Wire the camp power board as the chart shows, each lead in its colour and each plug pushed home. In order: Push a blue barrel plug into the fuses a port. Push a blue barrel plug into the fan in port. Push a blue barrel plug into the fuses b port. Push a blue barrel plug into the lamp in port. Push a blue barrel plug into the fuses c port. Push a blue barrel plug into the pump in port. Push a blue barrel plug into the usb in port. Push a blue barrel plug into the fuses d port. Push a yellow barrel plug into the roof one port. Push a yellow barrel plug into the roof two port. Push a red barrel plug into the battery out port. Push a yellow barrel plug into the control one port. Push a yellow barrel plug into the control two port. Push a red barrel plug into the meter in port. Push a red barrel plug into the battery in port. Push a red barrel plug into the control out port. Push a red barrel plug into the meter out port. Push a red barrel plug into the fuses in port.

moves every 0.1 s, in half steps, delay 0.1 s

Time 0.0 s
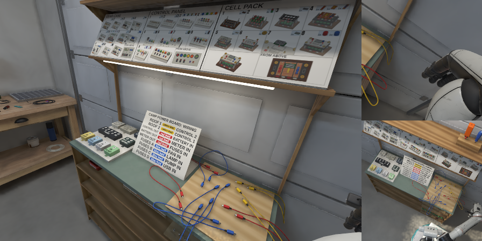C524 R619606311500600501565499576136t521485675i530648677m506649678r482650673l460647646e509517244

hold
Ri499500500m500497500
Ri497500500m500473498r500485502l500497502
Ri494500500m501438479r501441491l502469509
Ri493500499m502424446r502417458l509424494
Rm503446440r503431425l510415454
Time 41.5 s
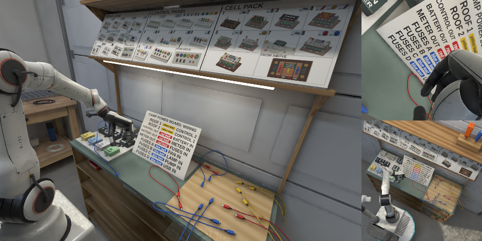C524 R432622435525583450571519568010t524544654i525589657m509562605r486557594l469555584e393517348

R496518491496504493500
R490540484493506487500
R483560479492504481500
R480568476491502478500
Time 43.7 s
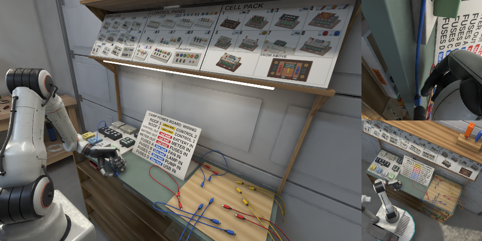C524 R424660425559555441572499570010t524544654i525589657m509562605r486557594l469555584e379533386

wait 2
R501502498
R501508498
R500510498
R500508498
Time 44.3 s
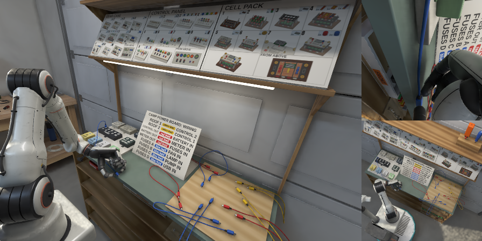C524 R424662425559555440572499570010t524544654i525589657m509562605r486557594l469555584e378533387

R501508498
R501498498
R500498498
hold
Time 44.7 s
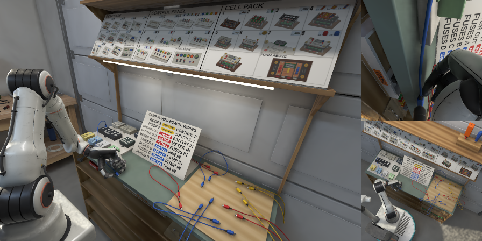C524 R424662425559555441572499570010t524544654i525589656m509562605r486557594l469555584e378533387

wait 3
Rt500505500i501495500
hold
Ri501495500
Rt500502500i500495500
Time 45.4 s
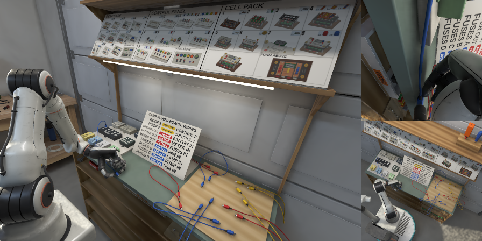C524 R424662425559555441572499570005t524548654i525586657m509562605r486557594l469555584e378533387

Rt500502500i500495500
Rt500502500i501494499
Rt500503500i501494499
Rt500499500i500497499
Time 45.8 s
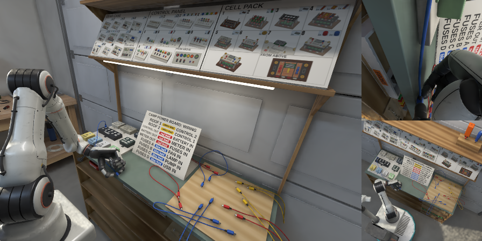C524 R424662425559555441572499570001t524550655i525582657m509562605r486557594l469555584e378533387

Rt501503498i501496497m500500499r500500498l501500499
Rt501508496i502492495m500499495r500500496l501501496
Rt501512494i502488494r500500496
Rt501511495i502489495m500500495r500500496l501501496
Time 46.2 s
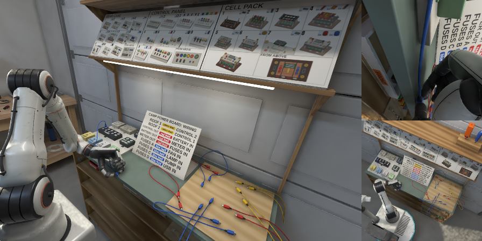C524 R424662425559555441572499570000t525551654i526580656m509562603r486557592l470556583e378533387

Rm500500495r500500496l501501497
Rr500501496l501501497
Ri502489494m500500496r500501496l500501497
Rm500500496r500501496l500501497
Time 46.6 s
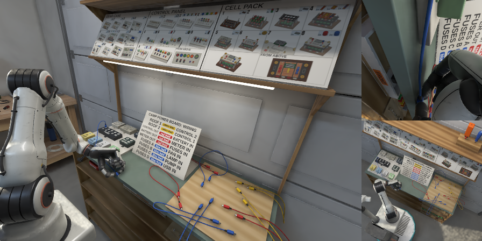C524 R424662425559555441572499570000t524552653i526580656m509561597r486557587l470557578e378533387

hold
R501488498502500501500t502513494i502487493m500501496r500501496l500501497
R501468498507500503500t502514494i502486493
R501444496515502505500t502510496i502489495m500501497r500501497l500501498
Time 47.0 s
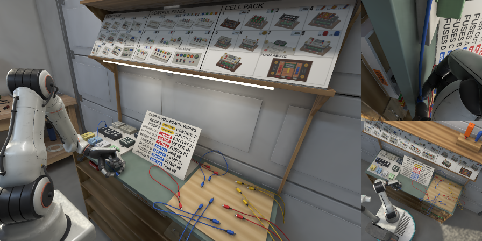C524 R424661425559555441572499570000t524552653i526580656m509562592r486558583l469558574e379533386

R501426494526502506500t501506498i501494497m500502498r499502498
R501416496535502508500i501493497
R499418496540502511500t502508497i502491496r499502499
R493426504544502512500t502510496i502490495
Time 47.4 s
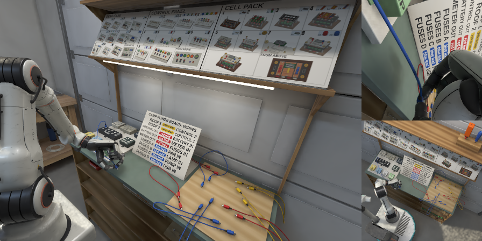C524 R424647425555569452572490568000t524552654i526580657m509564589r486560580l469560572e384522367

R485432516548502513500t502512495i502489494
R470440531551500517500t502511495
R456452549550498519500t501509496i501491495
R445464564546496522500t501506498i501494497r500501499
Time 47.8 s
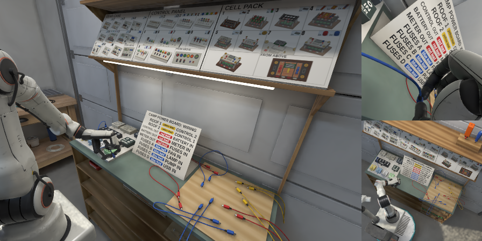C524 R419633430545587481575475561000t525552654i526580657m509564589r485561579l469560572e390516342

R439474572543496525500t501508497i501492496
R437480574541498525500t502509496i502491495
R438484576539498526500t502511495i502489494
R438484578537498528500t502512494i502488493
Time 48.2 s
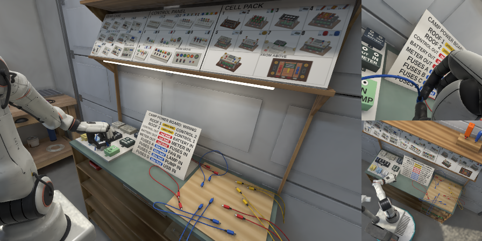C524 R405627447529595512579469553000t524552654i526580657m509564589r486561579l469560572e391516338

R436484580536500531500t502514494i503487493
R436484580532500532500t502515493i503486492
R436484580530500532500
R436484580530500534500
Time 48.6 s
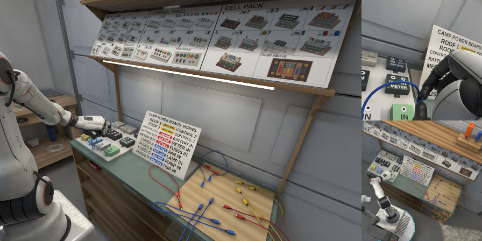C524 R389623466508593536585475546000t525552654i527580657m509564589r486561579l469560572e390516343

R437486582529500534500
R438500580524502533500
R442524577518502533500
R455554562508502525500
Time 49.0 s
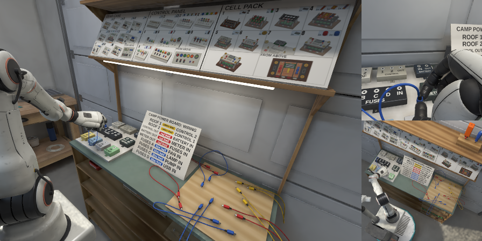C524 R374620484487584553591488541000t525552654i527580657m509564589r486561579l469560572e386518352

R477580534497502513500
R493586512493500504500
R500572502492500500500
R502548500494500499500
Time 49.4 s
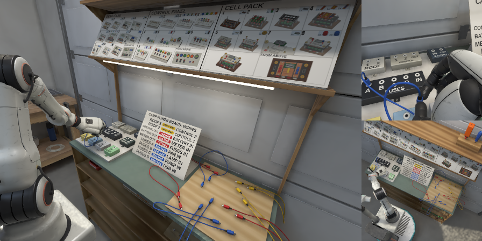C524 R366635494478582553592499540000t525552654i527580657m509564589r486561579l469560572e380522367

hold
R501502498
Rt503513494i502487493
Rt502508497i501492496m500500499l500500499
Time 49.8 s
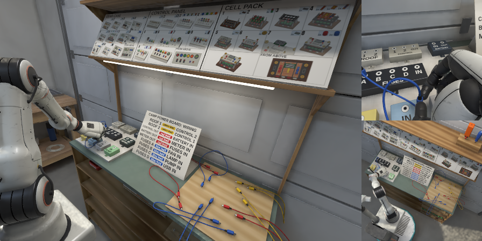C524 R366642494478583551592500540000t525552654i527580657m509564589r486561579l469560572e379524371

R496502511t502506497i501494497
R486506536502500500500
R483516543m500500501l501500500
R488524529t501507497i501493496l501500501
